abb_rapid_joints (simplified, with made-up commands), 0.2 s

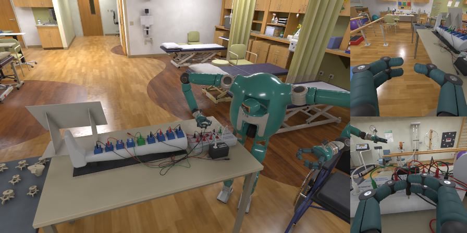R joints 45 91 -121 119 -120 -75 -110, 249 -288 108, 70 71 1, 71 -70 -2, 2, tips 0 -11 129, 12 7 130, -12 9 131. L joints 77 100 -92 109 -141 -23 -43, 524 310 253, 69 -67 -28, -70 -72 -1, 19, tips 0 19 130, 12 -17 130, -12 -17 130. Torso joints 476. Base. Camera 1488 156 912, -76 -44 -49, -51 86 2
T_ROB_R: MoveAbsJ [45.2,91.4,-120.9,119.5,-120.2,-75.0,-109.9], v10, fine, tool0;
T_ROB_R: g_MoveTo 1.8;
T_ROB_R: Set_thumb [0.0,-11.1,129.1];
T_ROB_R: Set_index [11.5,6.5,130.3];
T_ROB_R: Set_middle [-11.5,9.0,130.6];
T_ROB_L: MoveAbsJ [76.9,99.8,-92.4,109.0,-140.9,-23.0,-42.6], v10, fine, tool0;
T_ROB_L: g_MoveTo 18.7;
T_ROB_L: Set_thumb [0.0,18.7,129.6];
T_ROB_L: Set_index [11.5,-17.3,130.5];
T_ROB_L: Set_middle [-11.5,-17.0,130.5];
Set_torso [475.8];
Set_base [0.0,0.0,0.0];

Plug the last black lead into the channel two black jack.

T_ROB_R: MoveAbsJ [47.1,93.0,-119.8,122.4,-119.2,-72.2,-109.6], v100, fine, tool0;
T_ROB_R: g_MoveTo 0.0;
T_ROB_R: Set_thumb [0.0,6.5,116.5];
T_ROB_R: Set_index [11.5,-8.8,120.8];
T_ROB_R: Set_middle [-11.5,-5.5,121.5];
T_ROB_L: g_MoveTo 18.6;
T_ROB_L: Set_thumb [0.0,18.6,129.7];
T_ROB_L: Set_index [11.5,-17.7,130.5];
T_ROB_L: Set_middle [-11.5,-17.4,130.6];
Set_base [0.1,-0.1,0.0];
